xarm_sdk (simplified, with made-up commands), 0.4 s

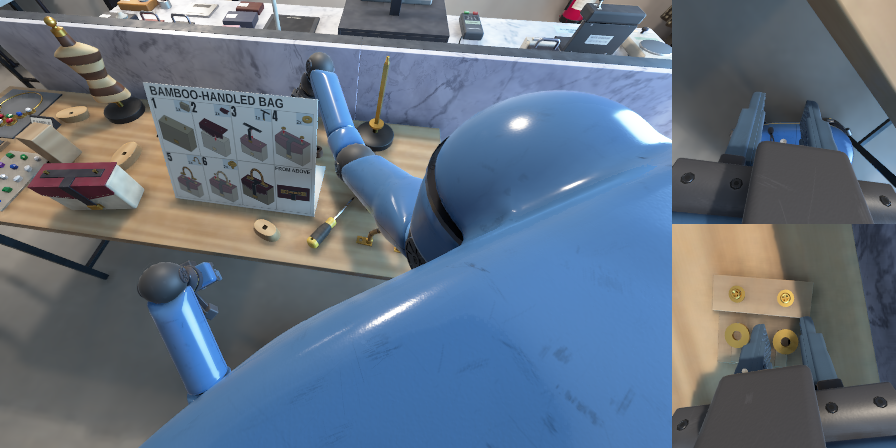R 737 -386 876, 36 28 -89, 63 -78 1, 30. L 451 109 794, 31 -9 -95, -15 -99 4, 36. Base. Head -39 61. Camera 81 -41 1459, 38 -30 -87, -63 -78 0
right.set_servo_cartesian([736.6, -386.5, 875.6, 179.6, -27.0, 39.2])
right.set_gripper_position(271)
left.set_servo_cartesian([450.7, 109.1, 793.7, 177.4, -18.6, -7.8])
left.set_gripper_position(322)
base.move(0.0, 0.0, 0.0)
head.move(-38.9, 61.0)

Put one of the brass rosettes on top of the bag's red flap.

right.set_servo_cartesian([735.8, -386.9, 874.9, 179.8, -26.9, 39.1])
right.set_gripper_position(0)
left.set_servo_cartesian([450.7, 109.1, 793.6, 177.4, -18.6, -7.8])
